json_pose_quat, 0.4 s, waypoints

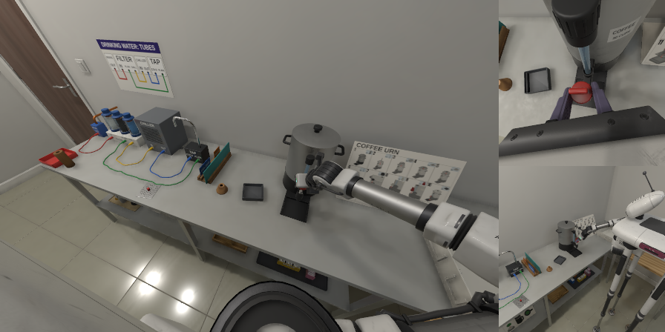R 749 -22 202, 55 19 -81, 33 -94 0, 36. Base. Camera 248 29 716, 69 26 -68, 35 -94 0
{"arm": {"position": [0.749, -0.022, 0.202], "rotation": [0.050, -0.939, -0.160, -0.301], "gripper": 0.036}, "base": [0.000, 0.000, 0.000]}

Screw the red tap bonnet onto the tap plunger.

{"arm": {"position": [0.749, -0.021, 0.193], "rotation": [0.052, -0.938, -0.164, -0.301], "gripper": 0.025}}
